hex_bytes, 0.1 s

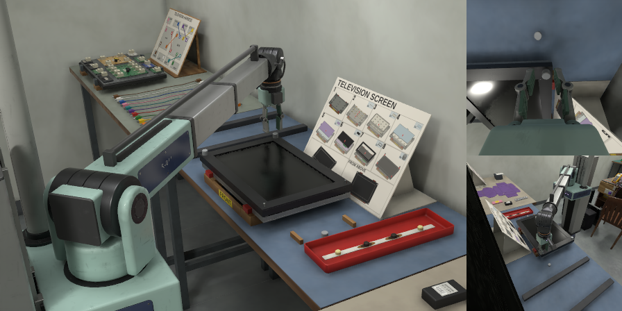R 82 724 1867, 0 100 0, 90 0 43, 36. Base. Camera 1632, -3 40 92, 100 6 0

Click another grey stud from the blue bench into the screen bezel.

8887DC85A800800800A03800800800
